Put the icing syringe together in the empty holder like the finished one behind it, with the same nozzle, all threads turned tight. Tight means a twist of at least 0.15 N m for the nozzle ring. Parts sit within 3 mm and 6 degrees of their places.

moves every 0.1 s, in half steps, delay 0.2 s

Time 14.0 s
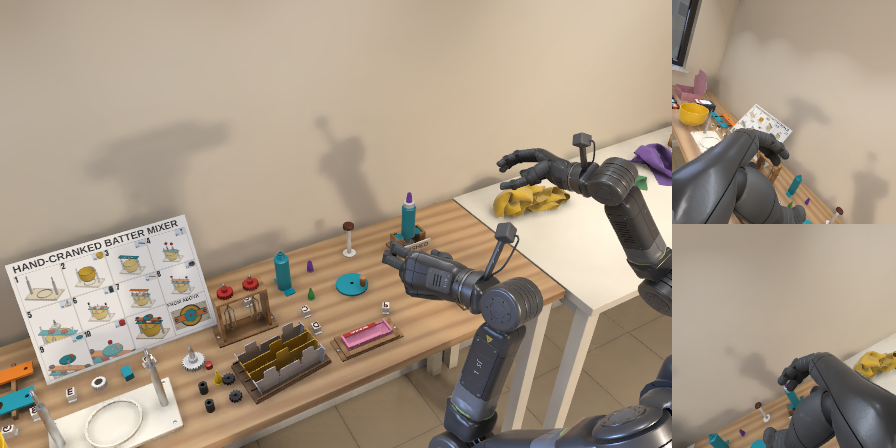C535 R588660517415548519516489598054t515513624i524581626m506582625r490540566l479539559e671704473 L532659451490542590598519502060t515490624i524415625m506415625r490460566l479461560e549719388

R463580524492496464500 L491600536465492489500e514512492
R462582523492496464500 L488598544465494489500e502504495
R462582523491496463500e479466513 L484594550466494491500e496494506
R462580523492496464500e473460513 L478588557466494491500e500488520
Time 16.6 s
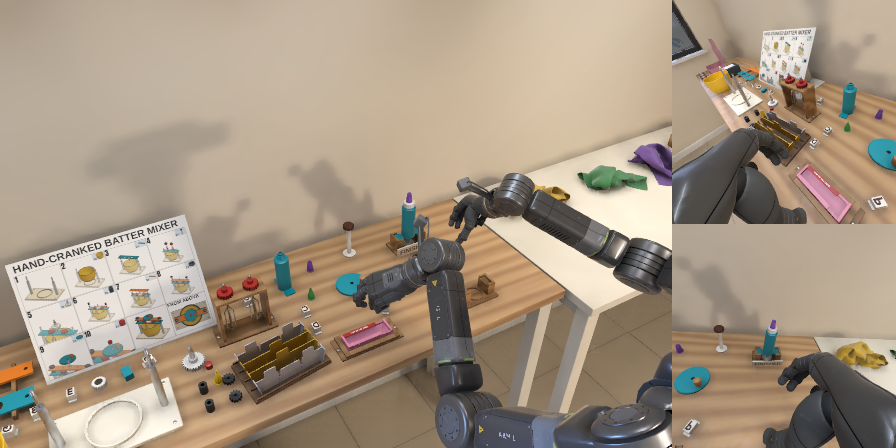C535 R569705530461592502504499600055t515512624i524582626m506582625r490540566l479539560e654691475 L519716485496593536600500509063t515492624i524414625m506414625r490460566l479461560e552713402

B539520495
B545523494
B550525493
B553527493
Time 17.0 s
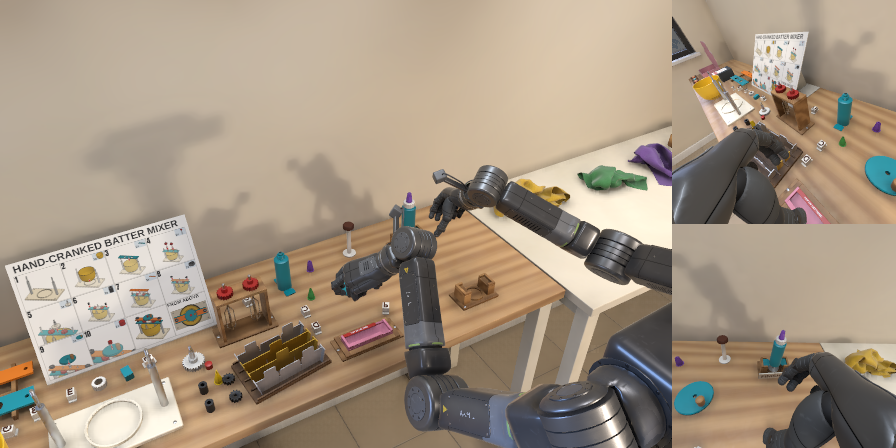C535 R556705541462592503506500600055t515512624i524582626m506582625r490540566l479539560e643691484 L505716497497593536600500508063t515492624i524414625m506414625r490460566l479461560e540712411

B555528493
B556528492
B556528492
B553527492
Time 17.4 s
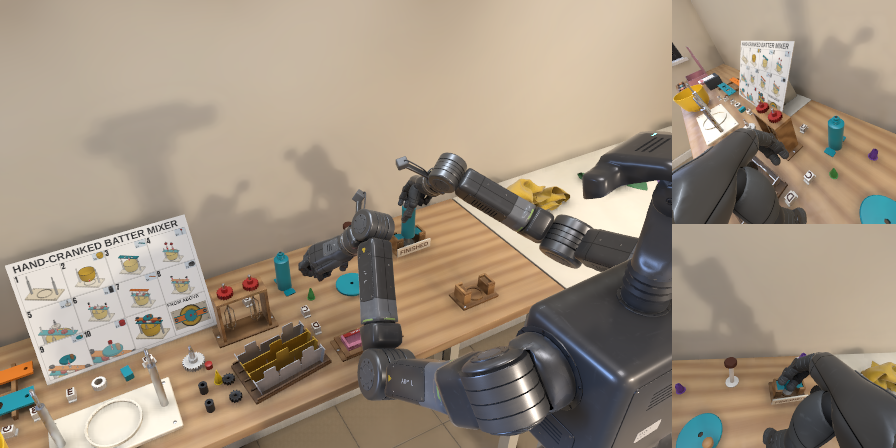C535 R537705557462592503508500600055t515512624i524582626m506582625r490540566l479539560e623691498 L486716514498593536600500506063t515492624i524414625m506414625r490460566l479461560e519712428

B550525493
B545523494
B540521495
B534517495
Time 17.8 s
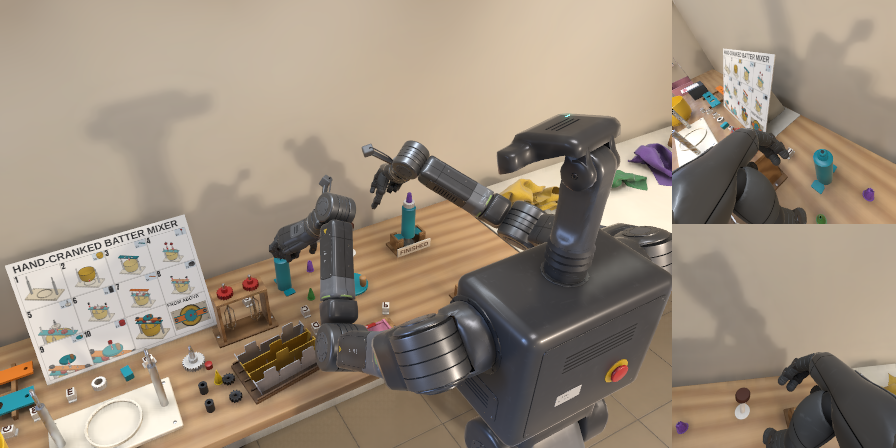C535 R519705574462592504510500599055t515512624i524582626m506582625r490540566l479539560e605691513 L467716532499593536600500503063t515492624i524414625m506414625r490460566l479461560e499713445

B526513496
B518509498
B509505499
hold
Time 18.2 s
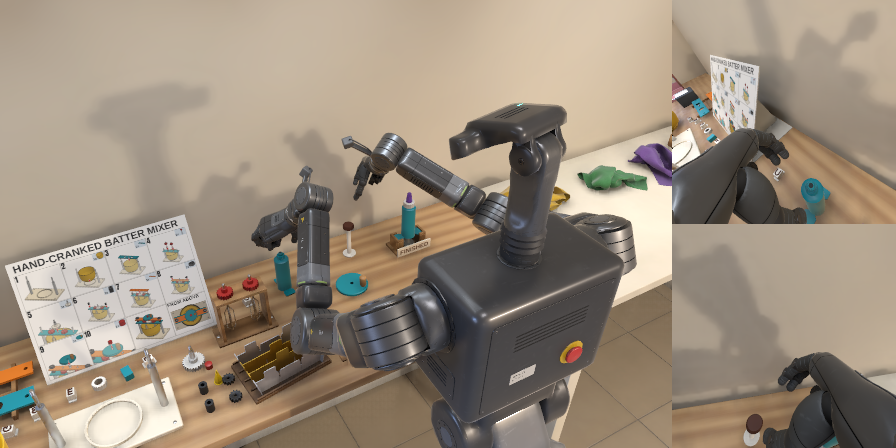C535 R509705584462592505512500599055t515512624i524582626m506582625r490540566l479539560e592691523 L456716543500593536600500502063t515492624i524414625m506414625r490460566l479461560e485713457

hold
hold
hold
hold
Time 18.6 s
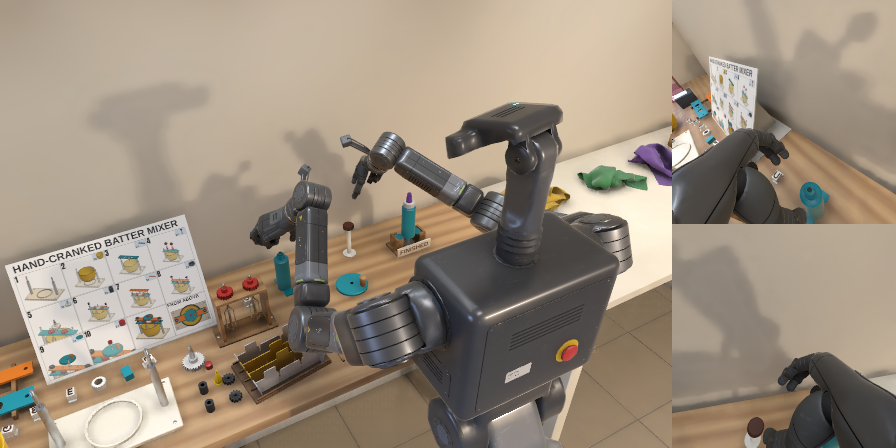C535 R509705584462592505512500599055t515512624i524582626m506582625r490540566l479539560e591691524 L456716543499593537600500502063t515492624i524414625m506414625r490460566l479461560e483713458

hold
hold
hold
hold
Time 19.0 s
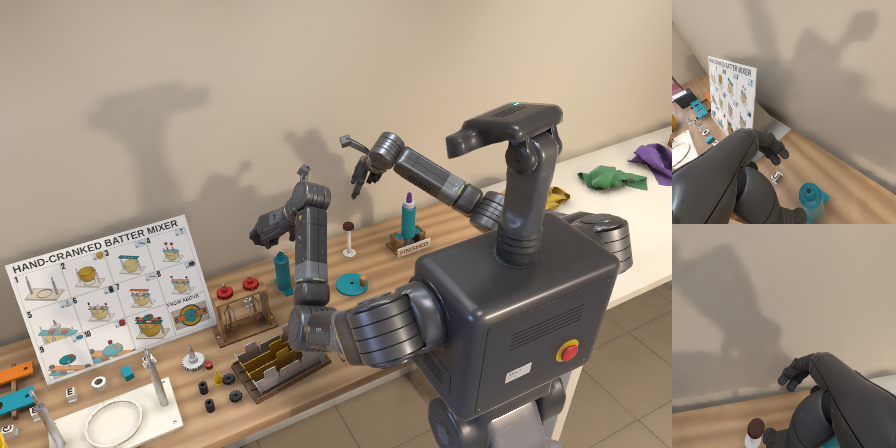C535 R508705585462592505512500599055t515512624i524582626m506582625r490540566l479539560e590691524 L455716544500593536600500502063t515492624i524414625m506414625r490460566l479461560e483713459

hold
R500524500
R498550501
R497568499
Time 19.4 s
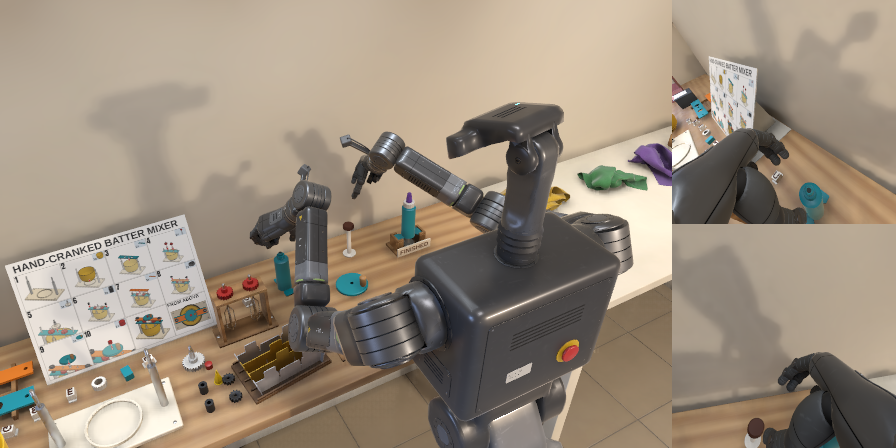C535 R508705585462592505512499599055t515512624i524582626m506582625r490540566l479539560e590691524 L455716544499593536600500502063t515492624i524414625m506414625r490460566l479461560e483713459

R497570499500498500500
R497560499
R496544500
R497522499
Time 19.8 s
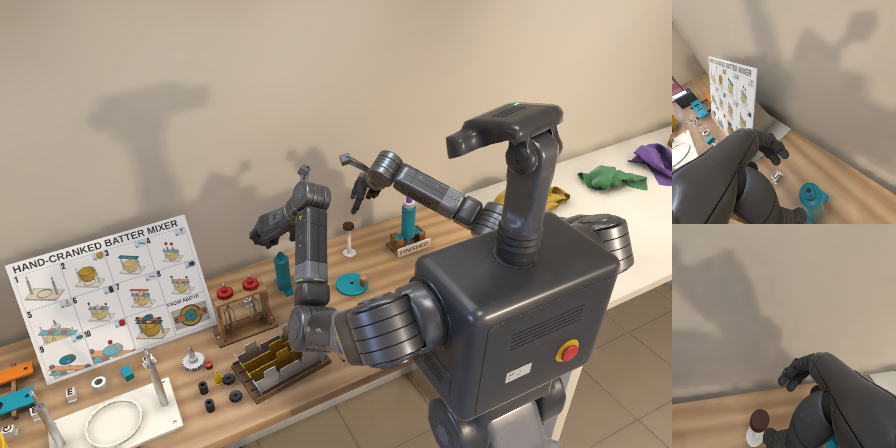C535 R508720585462592504511500599055t515512624i524582626m506582625r490540566l479539560e591697522 L455716544500593536600500502063t515492624i524414625m506414625r490460566l479461560e483713459

hold
R501496497
hold
L502502499
L501522497
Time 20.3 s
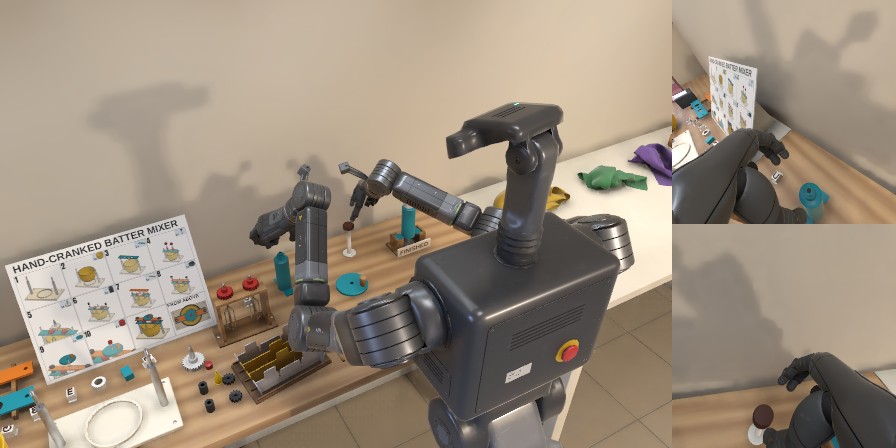C535 R507724585462592504511500599055t515512624i524582626m506582625r490540566l479539560e590699520 L455716544499593536600500502063t515492624i524414625m506414625r490460566l479461560e483713459

L498542496
L498552494498500501500
L499548498t500497500i500503500m500503500
L500544504t500495500i500505500m500505500
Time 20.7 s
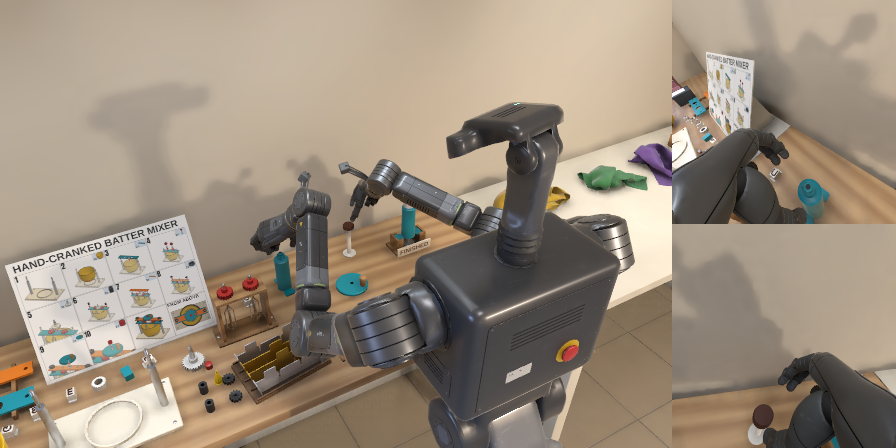C535 R507724585462592504511500599055t515512624i524582626m506582625r490540566l479539560e590699520 L455722544500593536600500502063t515492624i524414625m506414625r490460566l479461560e484715457

R499500498t500503500i500497500m500497500 L500540511t500495500i500505500
R497518497t500505500i500495500m500495500 L501538513t500498500i500501500m500501500
R492536497t500505500i500495500m500495500 L502538514t500491499i500504500m500504499r500500499l500500499e494498500
R488542496t500501500i500499500m500499500 L501536513t500499500i500501500m501501500r499500500l499500500e485492500
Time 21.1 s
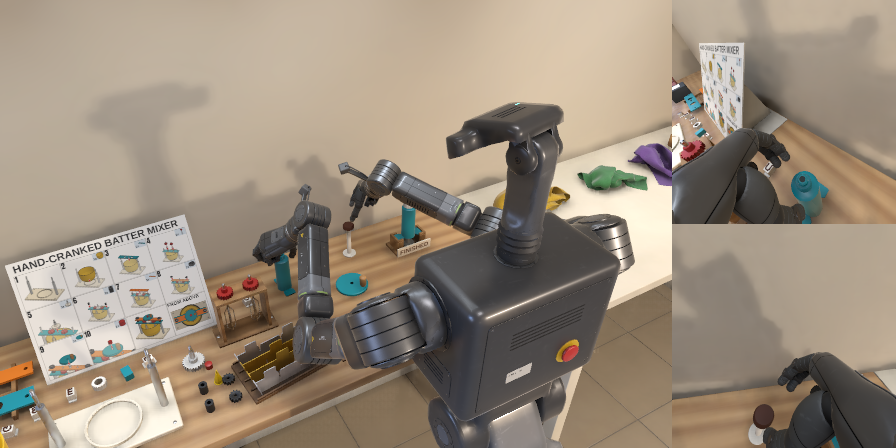C535 R507725585462592504511500599052t515513624i524580626m506580625r490540566l479539560e590699520 L455732545499593536600500502054t515488624i524419625m506419625r490460566l479461560e485717455

R486538497t500506499i500497499m500497499r500500499l500500499 L499530509t500493500i500505500m500505500r500500499l500500499e489492500
R488530498t500501500i500498500m500499500 L500522506t500502500i500501500m500500501r500500501l500500501e499496503
R493522499t500503500i500498500m500498500 L502514506t500499500i500502500m500502500
R495512498t500508499i499495499m500495499r500500498l501501498 L503508503t500496500i500505500m500505500
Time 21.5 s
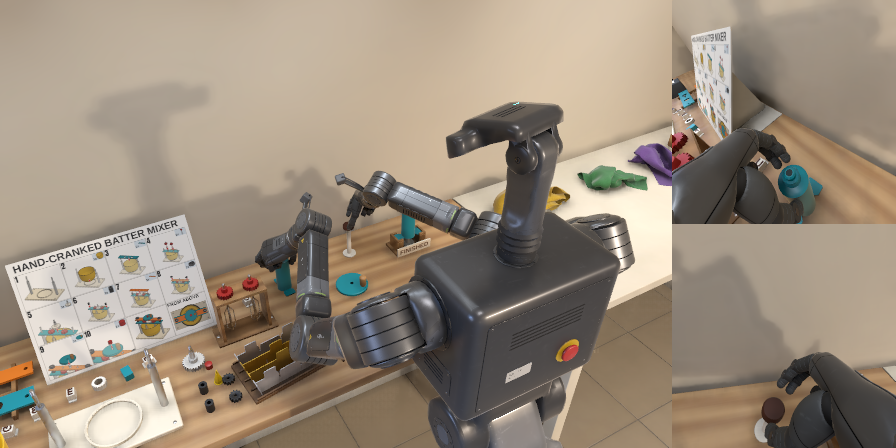C535 R504734585462592504511500599042t515518624i524576625m506576625r490540566l478539560e588701518 L454740548499593536600500502046t515483624i524422625m506422625r490460565l478461559e484717454

R497506499t500504500i500496500m500496500r500500501l501500500 L503504501t500496500
R500502500t500503500i500496500m500496500r500500501 Lt500496500i500505500m500505500
Rt500502501i500497501m500496501 L502500499t500496500i500505500m500505500
Ri500496500m500496500l500500501 Lt500501500i500501500m500505500
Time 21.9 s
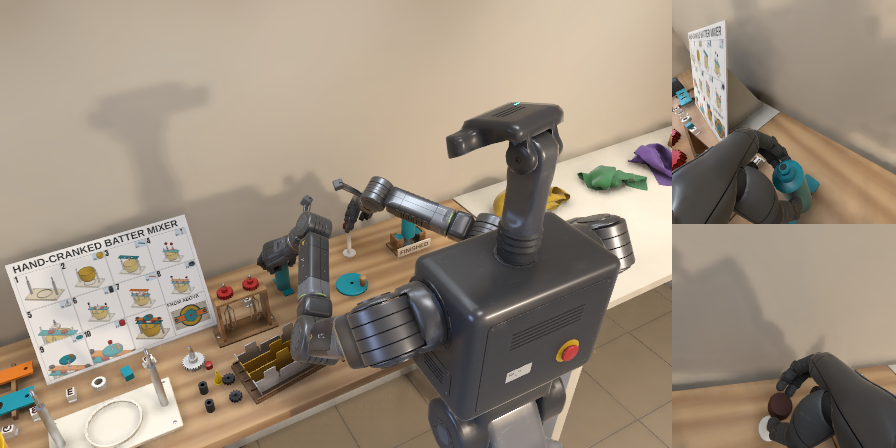C535 R503737585462592504511500599033t515523624i523571625m506572625r490540565l479539559e586701517 L455742549499593536600500502039t515480624i524427625m506427625r490460566l478461560e484717455

R501498497t500504500i500495500m500495500 Lm500505500
Rt500499500i500495500m501500500 Lt500492499i499504499m500502499r500500499l500500499
Rt500504499i500499500m500499500 Lt501482497i499508499m500504498r500500497l501500497
Rt501513497i499496499m500495498r500500498l500500498 Lt501486497i500506499m500503498
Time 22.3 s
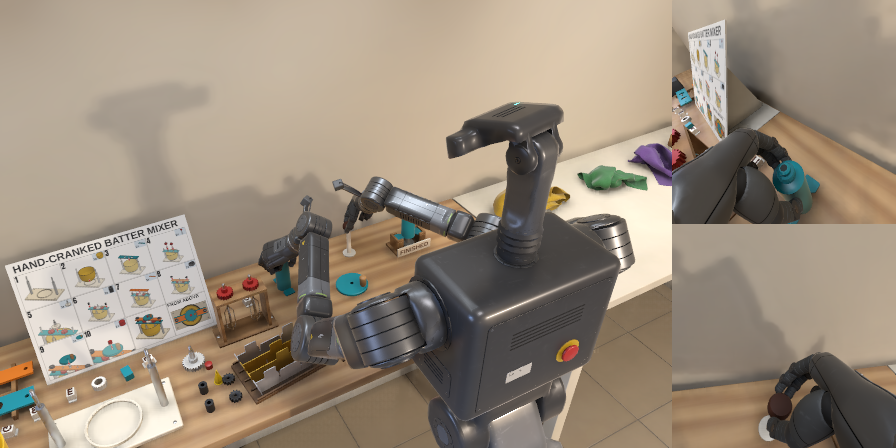C535 R502737585462592504511500599029t515524625i524567626m506568626r490540566l479539560e586701517 L455742549499593536600500502037t515482624i524428626m506431626r490460566l478461560e484717455

R502498499t502522494i499493497m499491496r500500497 Lt501486497i499507498m500505498r500500497l501499497
R502496499t502523494i499490497m499490496l501500497 L500496500t501486497i499509498m500507498r500500497l501499497
R502480499i499489497m499489497r500500497 L500484500r500500497
R502462495r500500497l501501497 L501468497m500506498r500500497l500500498
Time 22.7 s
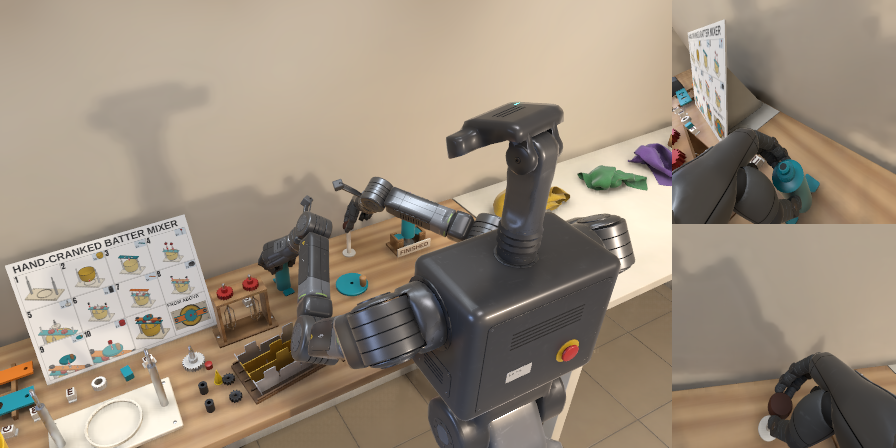C535 R502737585462592504511500599026t515526624i524567625m506568625r490540564l479539558e586701517 L455742549499593536600500502034t515478624i524428625m506430625r490460563l479460556e484717455

R511448480m500489496r500500497 L506448493500506500500r500500497l500500498
R521446463500498500500r500500497l500500498e531504511 L514438486500514500500e478494494
R529456445r500500497l500500498e540516507 L531438470500524500500r500499498l500499498e459496476
R531470435e540524498 L548444454500530500500t501485497m500506498r500499498e460506461
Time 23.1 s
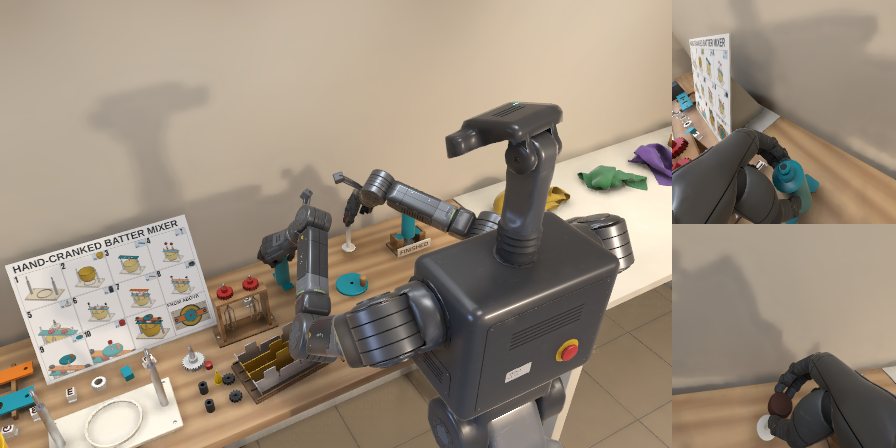C535 R504729583462592505511500599026t515527624i524567625m506567625r491540561l479540555e587701518 L455735548500593536600500499034t515478624i524429625m506430625r490460559l479460553e484716455

R527480441 L556454442500534500500t501482496i499510498m500507498e473516455
R519484457498498501500m500490496r499501498l500501498 L560462440500534500500t502480495m499508497r499499499l500499499e482520458
R512492478 L556468446499530498500t502479495i499511498m499509497e487516464
L547472456499526498500r500499499
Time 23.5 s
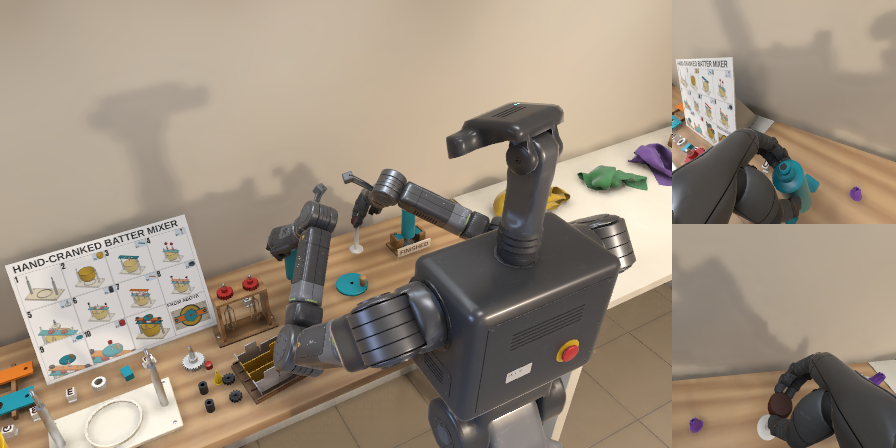C535 R509723571462592504510499599026t515526624i524567625m506567625r491540558l479540553e596705518 L465724539508593535597501477034t515478624i524429625m507430625r490459557l479459552e476717448

R502498499r500502499l500501499 L535478466499520498500r500498499
L525484477500514500500
L514488486500508500500
hold
